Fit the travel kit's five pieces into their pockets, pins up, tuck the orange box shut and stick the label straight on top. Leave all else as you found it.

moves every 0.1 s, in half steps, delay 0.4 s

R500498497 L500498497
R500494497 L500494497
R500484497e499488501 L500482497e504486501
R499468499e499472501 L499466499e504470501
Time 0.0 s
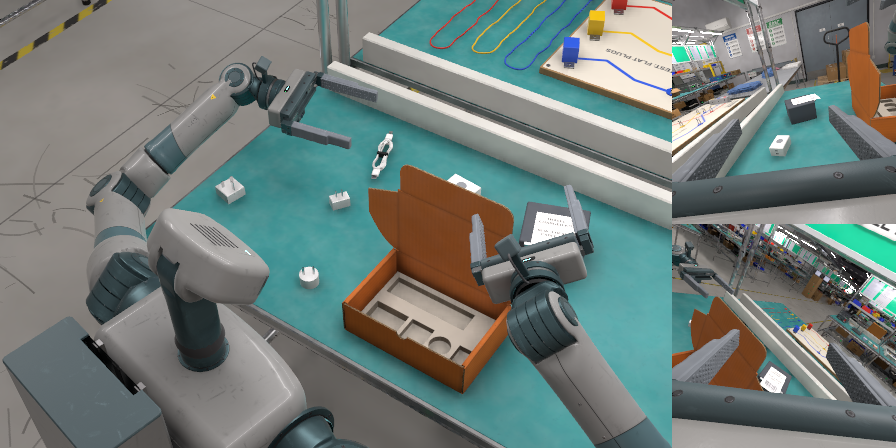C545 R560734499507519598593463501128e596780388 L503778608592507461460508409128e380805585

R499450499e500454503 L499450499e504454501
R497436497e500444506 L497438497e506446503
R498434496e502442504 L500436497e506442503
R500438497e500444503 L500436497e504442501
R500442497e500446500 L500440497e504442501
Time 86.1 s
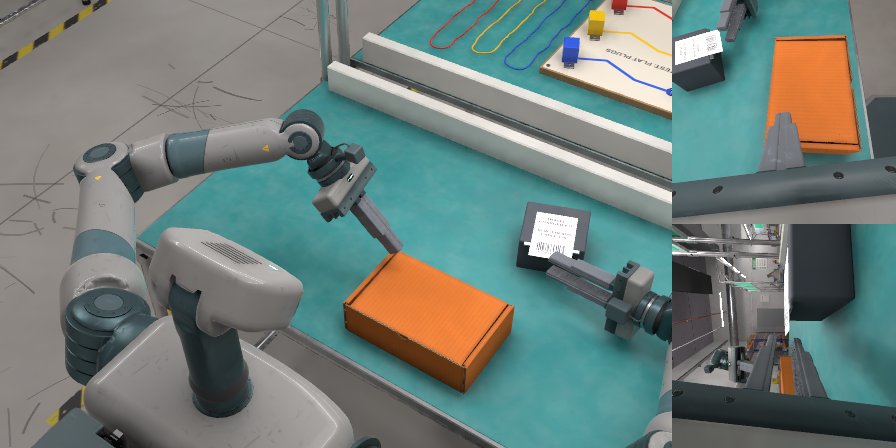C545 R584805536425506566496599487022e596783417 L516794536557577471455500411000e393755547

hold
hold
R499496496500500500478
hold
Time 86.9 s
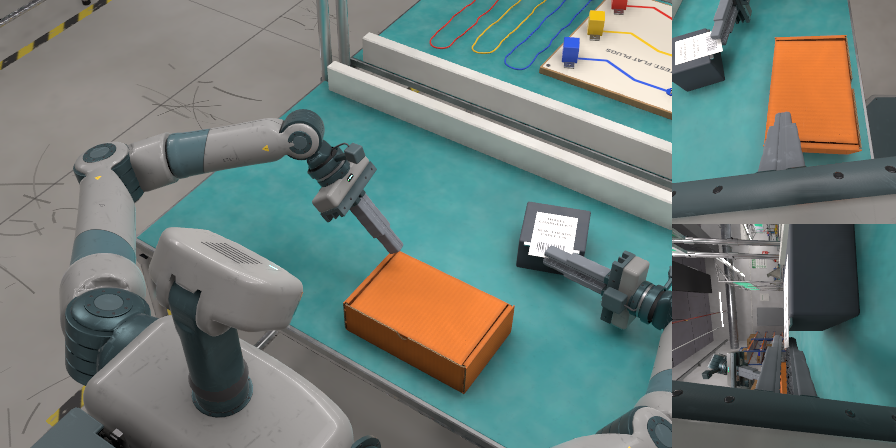C545 R583805540425506566496599487000e593781423 L516794536557577471455500411000e393755547

R499492496
R498482494
R497470492
R497456490
R496444488
R493436488
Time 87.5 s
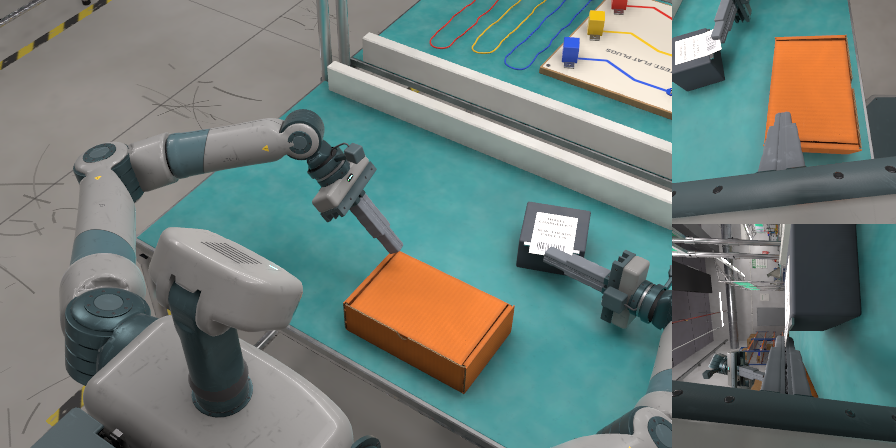C545 R584805540425506566496599487000e594781423 L516795536557577471455500411000e393755547

R485434484500502500500
R469442476500506500500
R446454466500508500500e534502419
R419472453500512500500
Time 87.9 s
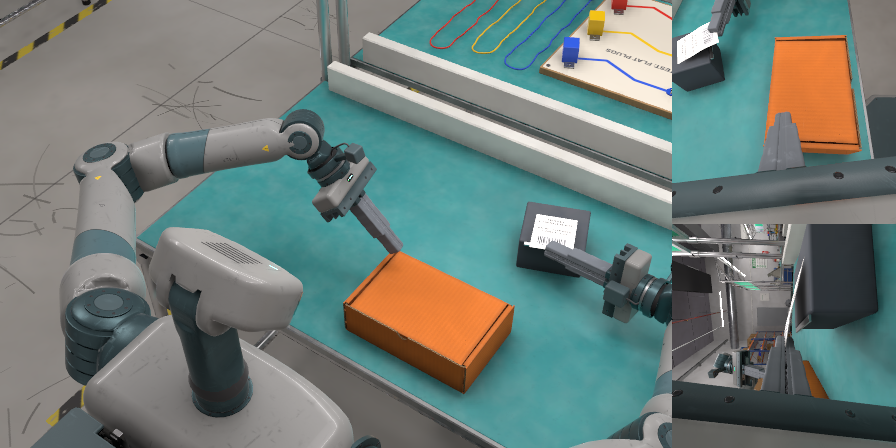C545 R583798539425506566496599486000e597779418 L516794536557577471455500411000e393755547

R400484445503516500500
R386496439501518502500
R380498435503518500500
R379500436501518502500
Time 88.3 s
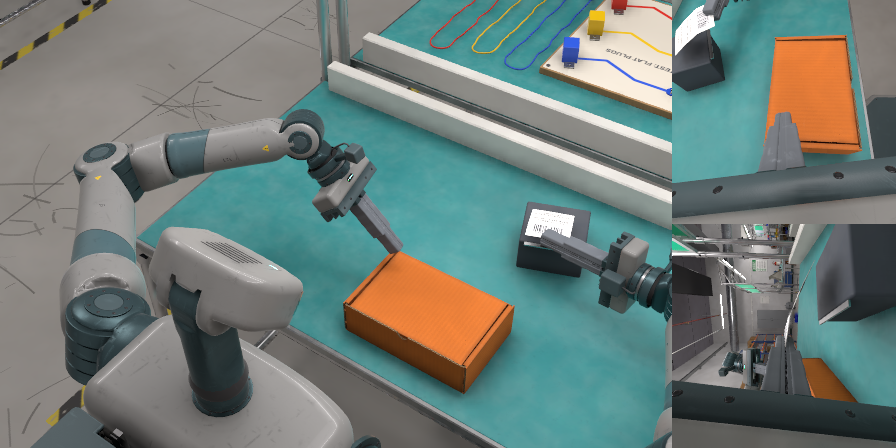C545 R577789535427507568496599486000e604778405 L516795536557577471455500411000e393755547

R379502436500518500500
R379504436500518500500
R379502436500518500500
R383502438501518502500
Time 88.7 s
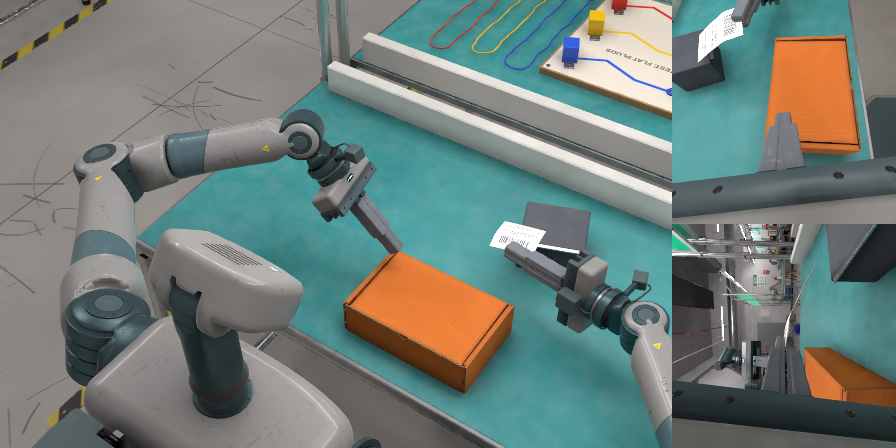C545 R558788525435506576495599487000e607781387 L516794536557576471455500411000e393755547

R391498442501516502500
R409500449500514500500
R427500460500512500500
R456502475
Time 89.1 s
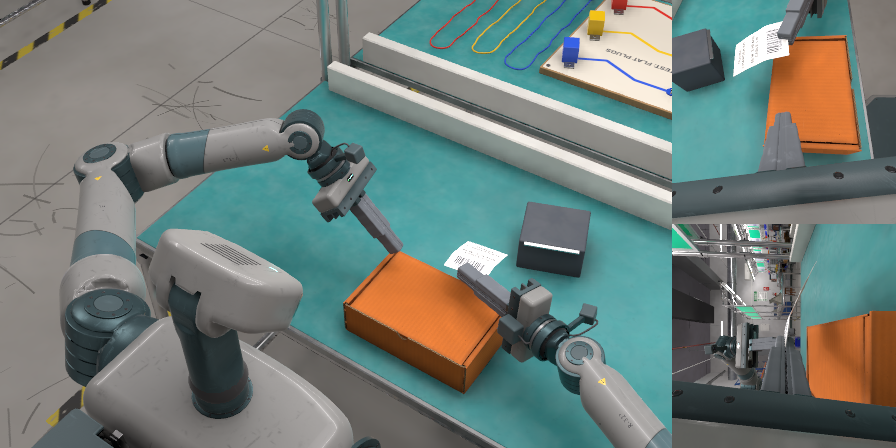C545 R537789515444506583493599488000e610776382 L516794536557577471455500411000e393755547

R479500489
hold
hold
hold
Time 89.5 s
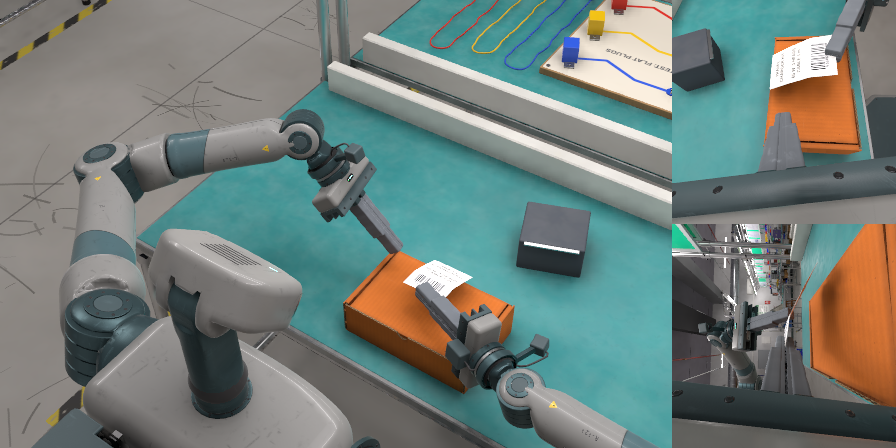C545 R522789507452506587491599489000e611770387 L516794536557577471455500411000e393755547

R498506497
R498516497 L502498496
R496528495500498500500 L519500485
R498534497 L539504473
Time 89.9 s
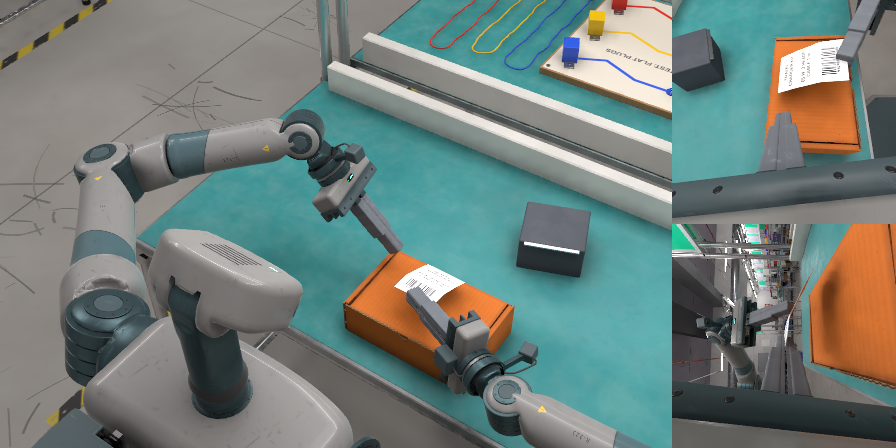C545 R520789506452506588491599489000e611770387 L516794536557577471455500411000e393755547

R496540495 L561508458
R496540495 L573508450
R497536492 L571508451
R497532492 L562510456
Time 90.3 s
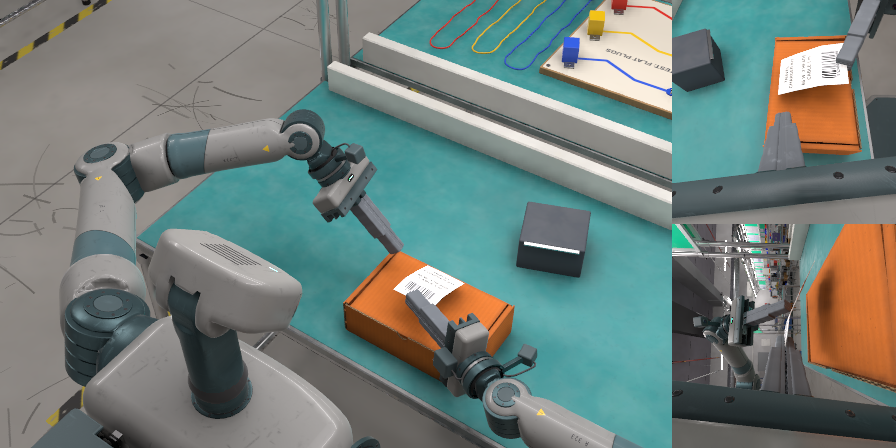C545 R520792506452506587491599489000e610774386 L517795535557577471455500411000e396756548

R495524494 L554526462
R495518494 L546540465
L532546476
L515538486
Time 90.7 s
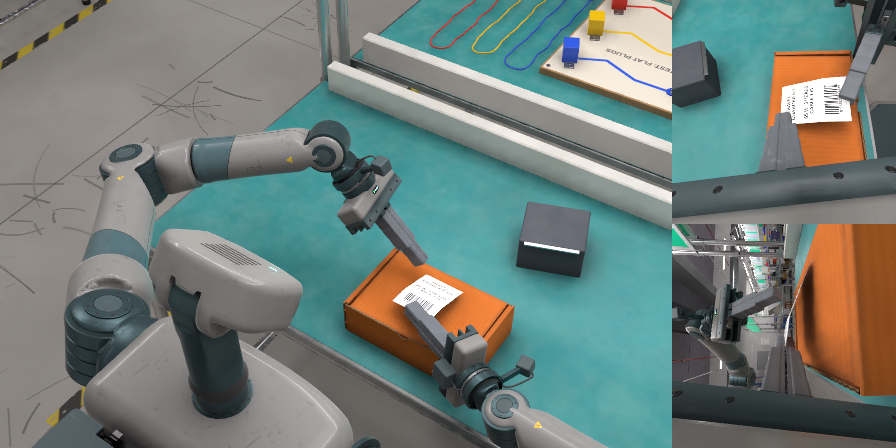C545 R520799505451506587491599488000e607781383 L529796527557577471455499411000e408758549

L502524496
hold
hold
R496498498502498499510
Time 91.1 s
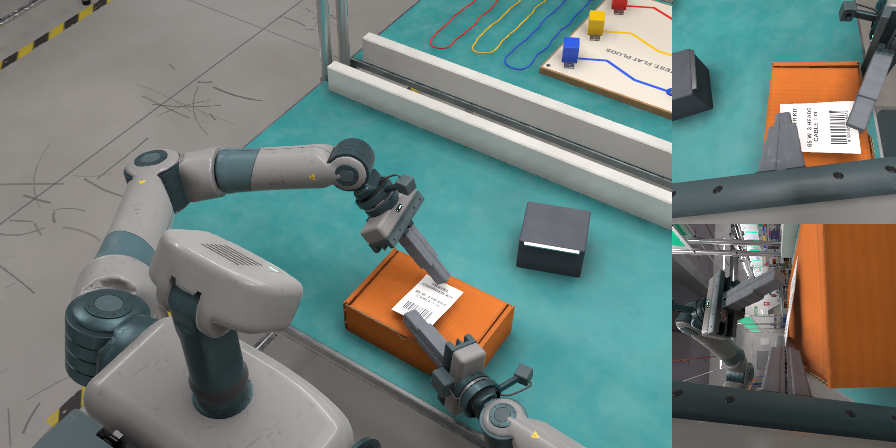C545 R519802504451506587491599488000e606783382 L537803522557577471455499411000e414762548

R496498498502498499508
hold
R500500500500500500500
R499498498
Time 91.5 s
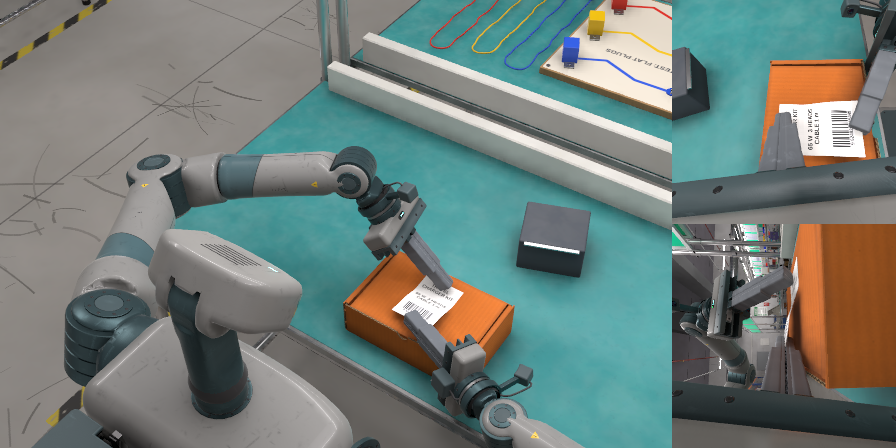C545 R519802505452506587491599488000e606783382 L537804522558576470455500411000e414763548

R495498494
R490498487
R487496480
R487492472500498497500
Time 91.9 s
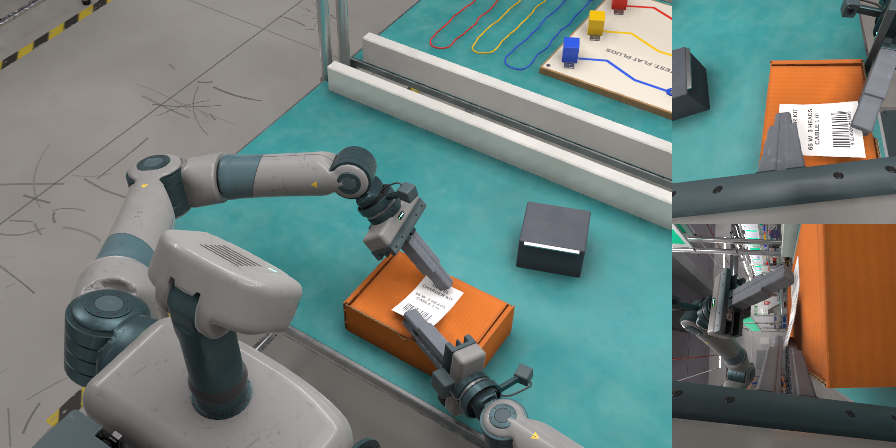C545 R519802504451506587492599489007e606783382 L537804522558576471455500411000e414763548

R492486466501496492500
R504478462504492485500 L497504500
R519466458505488476500 L495496496
R533460457507484470500 L490486487
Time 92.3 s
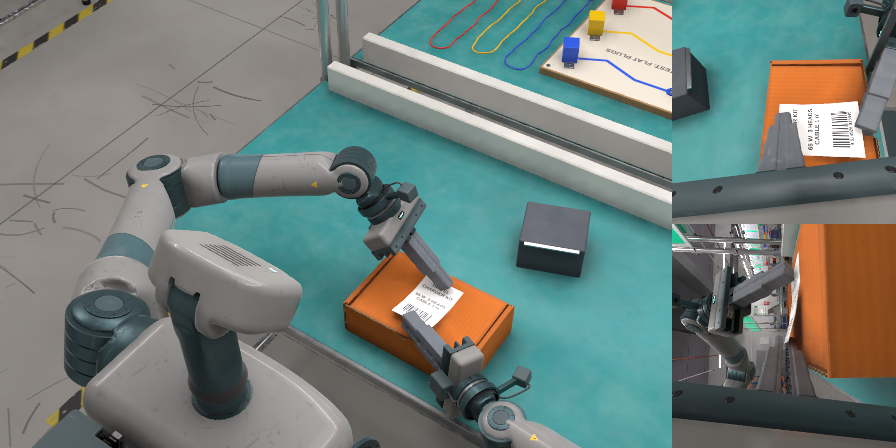C545 R518802502451506587492599489006e607783381 L537804522558576470455500411000e414763548

R542454456508482464500 L473484465e482486503
R546456455507480462500 L459486446
R548460454507480460500 L460504447
R549466455507480460500 L473520465
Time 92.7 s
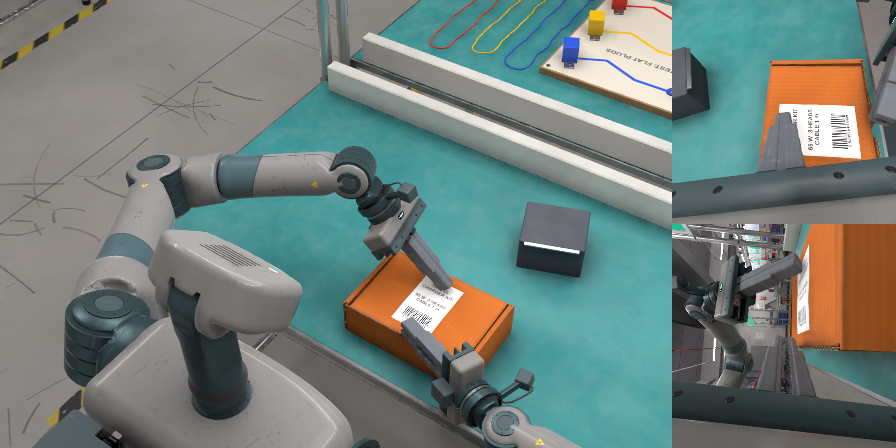C545 R519798496448509585502600491007e611772377 L537804522557576471455500411000e414762548

R550472457507480460500 L488522484500500500500
R551474458507480460500 L495510494
R551474459507480460500 L494494492
R551474458508480461500 L489486486
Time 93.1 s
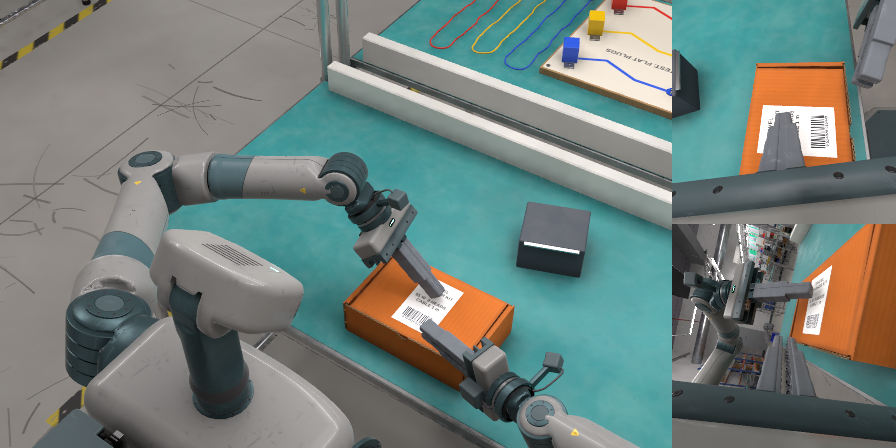C545 R527791488442518579526597497007e616754368 L531803514558577471455500411000e409762548

R549474458507480462500 L476482468
R545476461508482464500 L465486454
R537478467506484468500 L466506455
R529484475505488476500 L475522471
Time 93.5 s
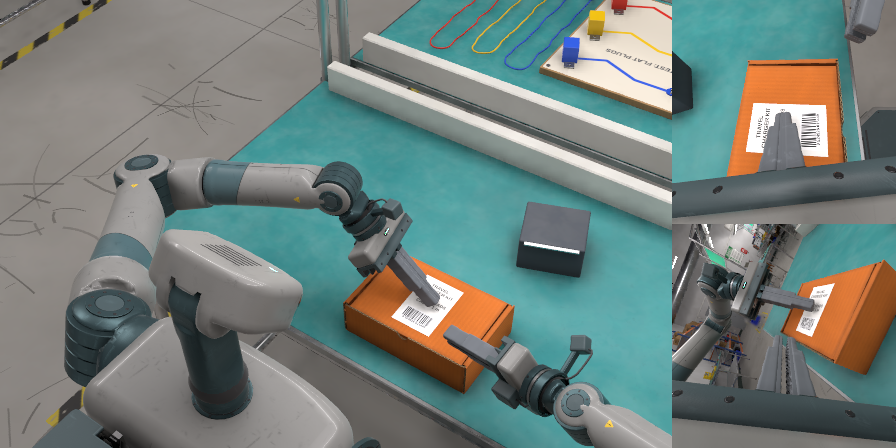C545 R536787481439529573548588505007e617742359 L530804513558577471455500411000e408762548

R516490485502492486500 L488522487
R508496494
R500498497
hold
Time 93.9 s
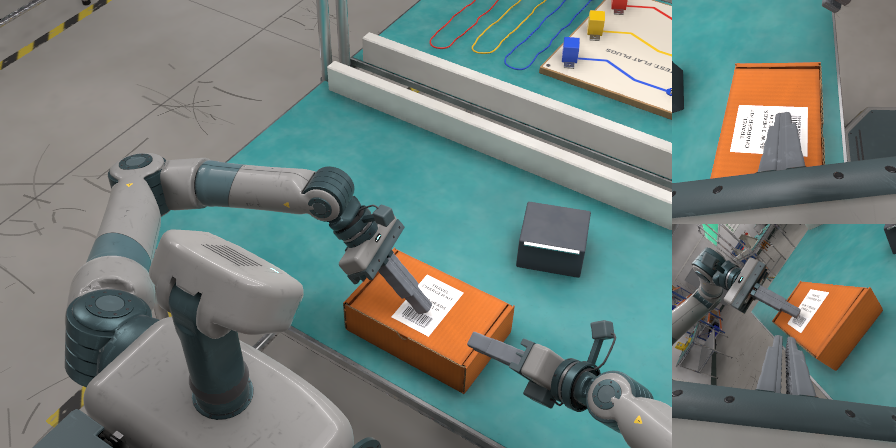C545 R544783474438539568564576514007e616737351 L525803506558577471455500411000e405763547

hold
hold
hold
R496498501
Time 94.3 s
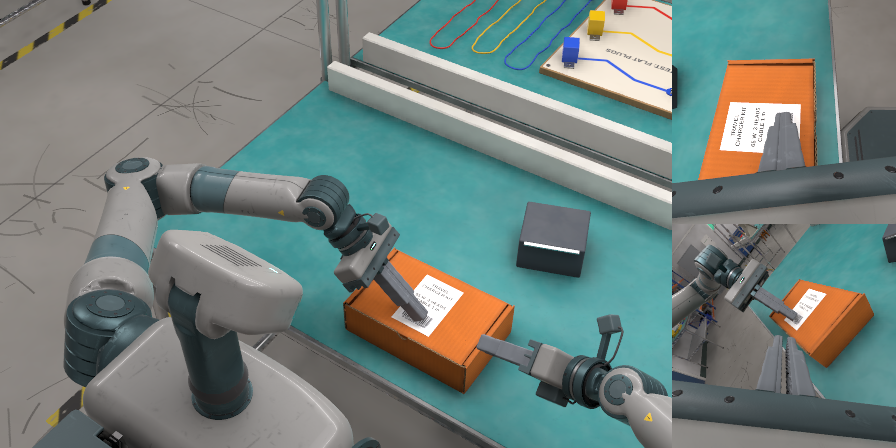C545 R546782473438541567566573516007e616736350 L525805506558576471455501411000e404763547

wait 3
R497498500500500500540 L493490498500500503540
R497498500500500500540 L486472501498500501540
R497498500500500500540 L473454511500496500540
R497498500500500500540 L455442514499496498520
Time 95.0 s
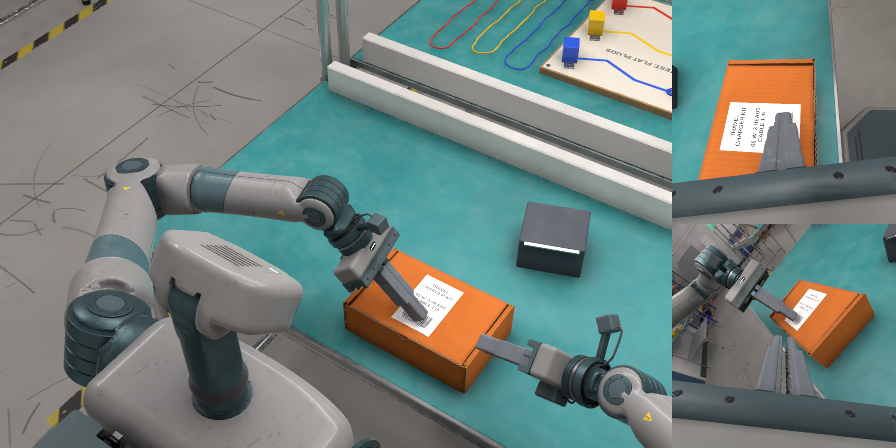C545 R546782473438541567566573516007e616736350 L525805506558576471455501411000e404763547

R498498497502500499540 L431442522500492500500e428458497
R498498497502500499540 L413446528499492498500e402456489
R499498498499500498518 L399452536499490498500
R497498500 L393458538499490498500
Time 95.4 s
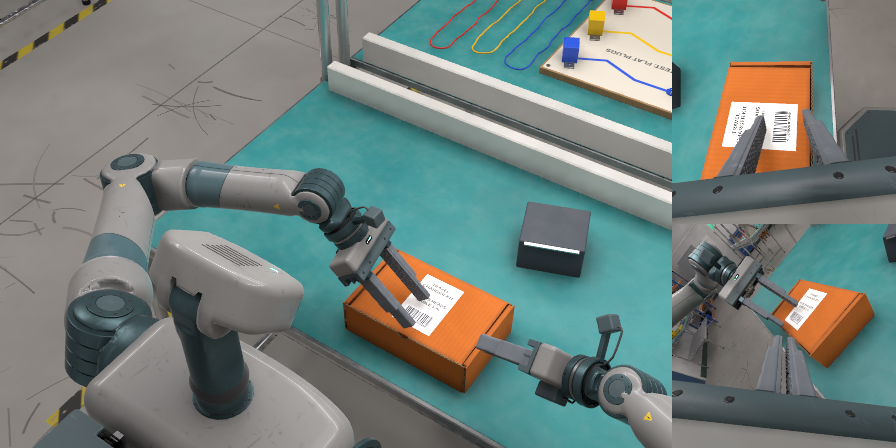C545 R546782474438541567566573516011e616736350 L521799507558576472457500410060e400760547

L390460541499488498500
R497500500500500500500 L391462538499488498500
L395464537499488498500
L404466533499490498500
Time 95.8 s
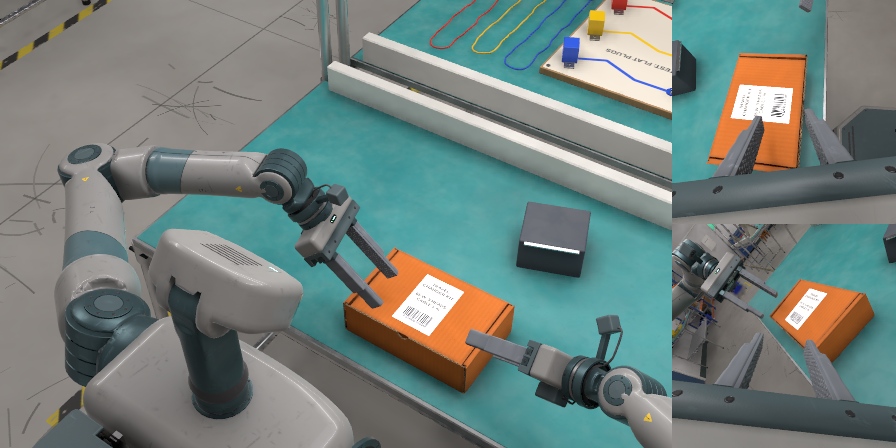C545 R546782473439542567567573516060e616736350 L505790513561576475462500408060e382752544

L419472529499492498500
L436478521499494498500
L460486513
hold
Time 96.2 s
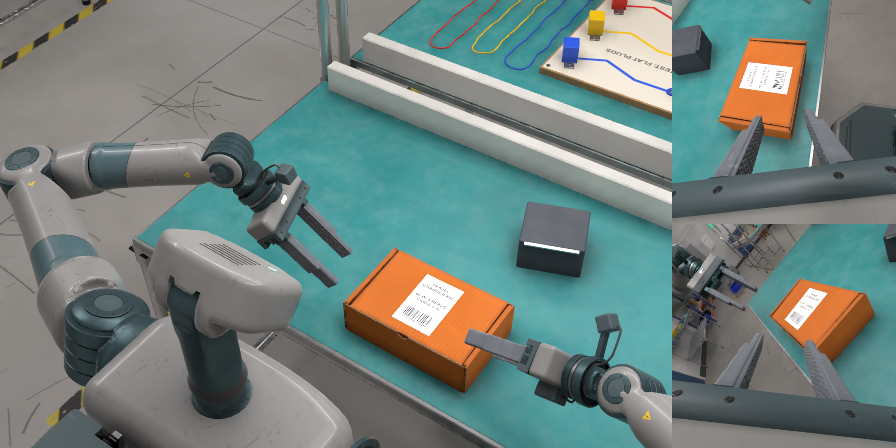C545 R546782473438542567567573516060e616736350 L487784519563575479469500405060e360746536

hold
hold
hold
hold
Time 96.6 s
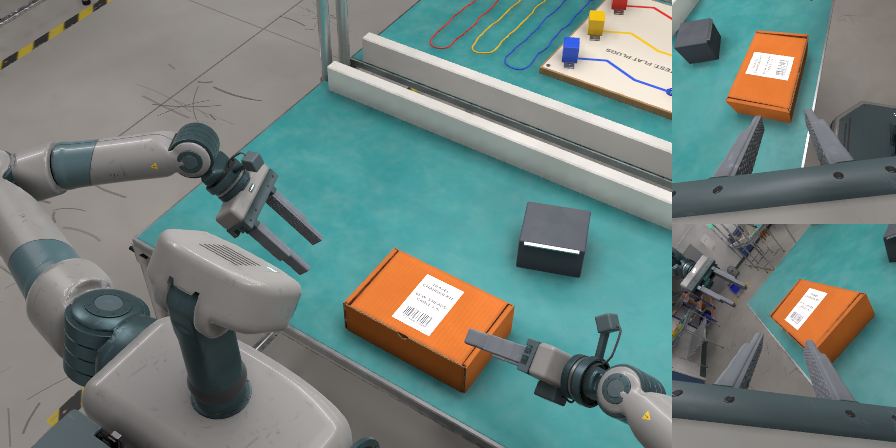C545 R546782474439542567567573516060e616736350 L479781522564574481471500404060e351743530

hold
R499498496
hold
hold
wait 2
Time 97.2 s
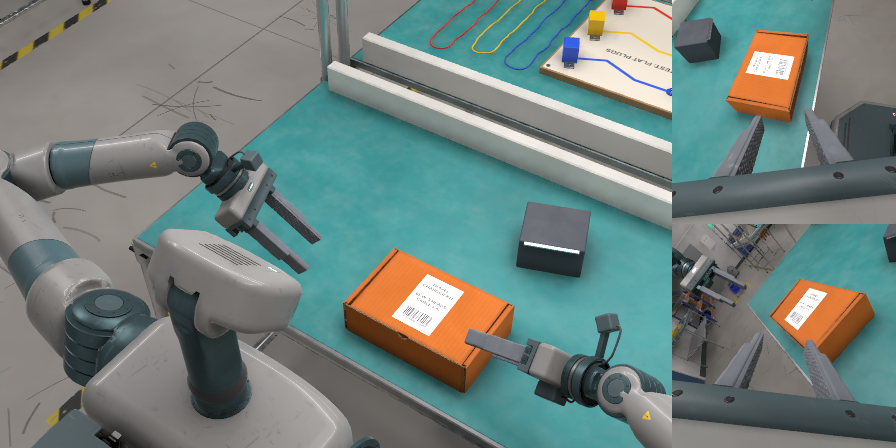C545 R546782474438542567567573516060e616736350 L479781523564574480471500404060e351743530

hold
hold
hold
hold
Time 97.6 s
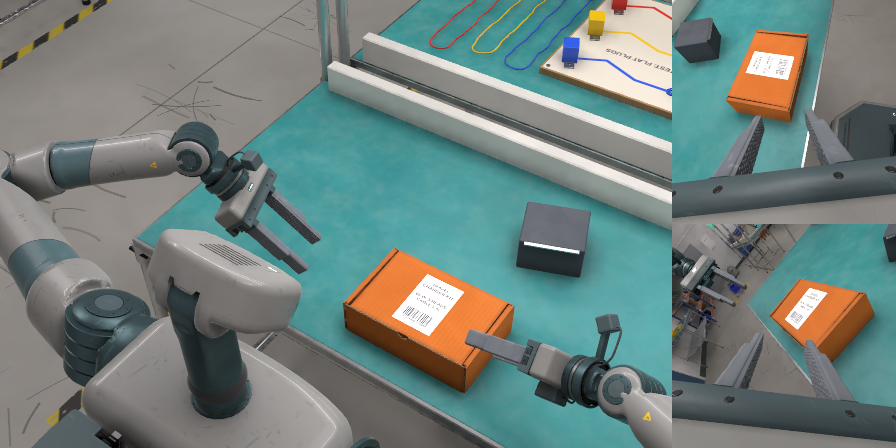C545 R546782473438542567567573516060e616736350 L479781523564574480471500404060e351743530

hold
hold
hold
hold
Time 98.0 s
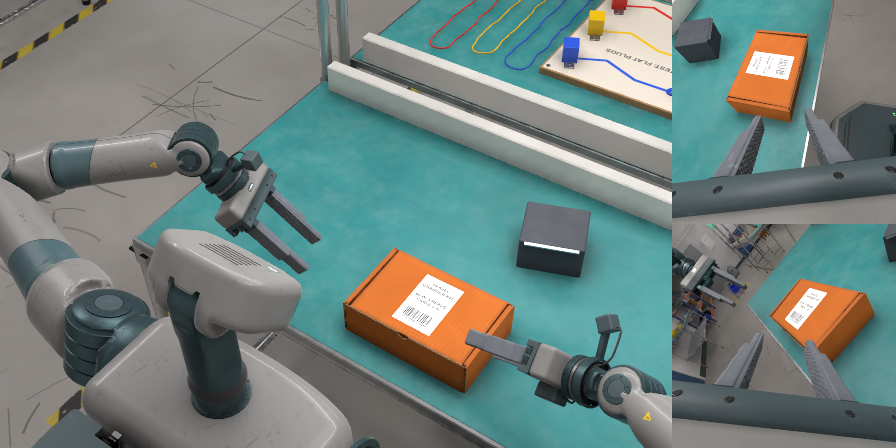C545 R546782473438542567567573516060e616736350 L479781523564574480471500404060e351743530

hold
hold
hold
hold
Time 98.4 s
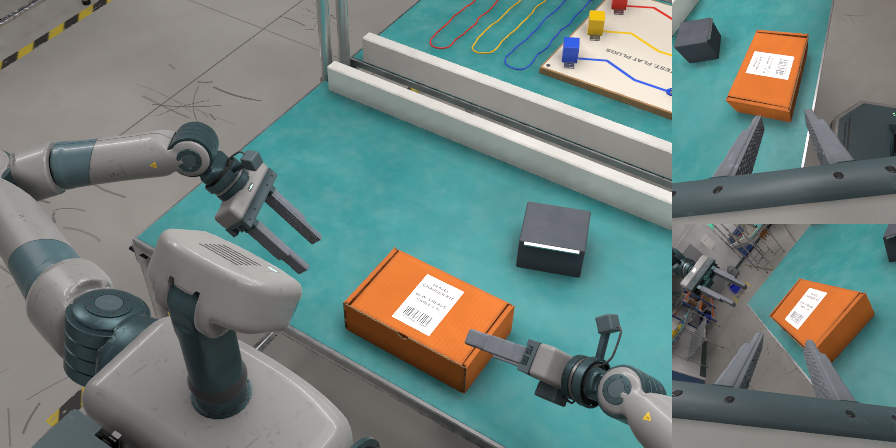C545 R546782473438542567567573516060e616736350 L479781523564574480471500404060e351743530

done
